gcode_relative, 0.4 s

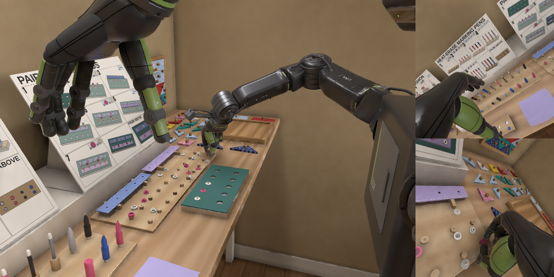R 544 -381 12, 0 0 -100, 59 -81 0, 3, tips 18 34 106, 18 59 107, 7 44 65, -10 41 58, -21 40 53. L 424 284 327, 0 0 -100, -100 0 0, 96, tips 15 12 123, 21 -106 124, 4 -106 125, -13 -107 122, -28 -104 102. Base. Camera 214 566 435, 31 -89 -34, -94 -33 0

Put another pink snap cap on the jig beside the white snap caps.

T1 G91 G1 X-1.1 Y2.5 Z16.7 A0.0 B0.0 C0.0 S0.0
T1 M100 (little) -0.4 1.2 -1.2
